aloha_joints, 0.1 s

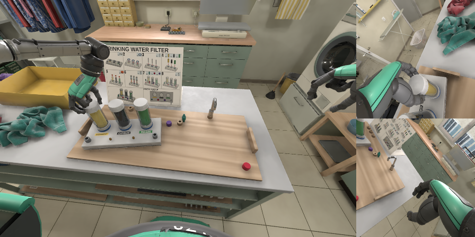R joints 84 89 -71 107 102 -63 -14, 458 -376 1131, 2 1 -100, 86 50 2, 44, tips 15 17 124, 24 76 125, 7 76 126, -10 40 66, -21 39 60. L joints 111 49 -124 78 96 -109 163, 458 411 1030, 0 0 -100, 78 -63 0, 53, tips 15 -12 125, 24 -80 125, 6 -80 126, -10 -40 60, -21 -39 54. Torso joints 337. Base. Head 7 45. Camera 99 10 1393, 67 9 -74, 12 -99 -1
[1.937, 0.861, -2.172, 1.357, 1.673, -1.900, 2.851, 0.55, 0.015, -0.012, 0.125, 0.024, -0.080, 0.125, 0.006, -0.080, 0.126, -0.010, -0.040, 0.060, -0.021, -0.039, 0.054, 1.468, 1.556, -1.240, 1.859, 1.772, -1.098, -0.246, 0.46, 0.015, 0.017, 0.124, 0.024, 0.076, 0.125, 0.007, 0.076, 0.126, -0.010, 0.040, 0.066, -0.021, 0.039, 0.060, 0.337, 0.000, 0.000, 0.000, 0.125, 0.784]

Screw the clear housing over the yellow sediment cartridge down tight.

[1.937, 0.861, -2.172, 1.357, 1.673, -1.900, 2.851, 0.65, 0.015, -0.006, 0.125, 0.024, -0.087, 0.125, 0.006, -0.087, 0.126, -0.010, -0.040, 0.061, -0.021, -0.039, 0.055, 1.468, 1.557, -1.240, 1.860, 1.772, -1.098, -0.246, 0.46, 0.015, 0.016, 0.124, 0.024, 0.076, 0.125, 0.006, 0.076, 0.126, -0.010, 0.040, 0.066, -0.022, 0.039, 0.060, 0.337, 0.000, 0.000, 0.000, 0.125, 0.783]
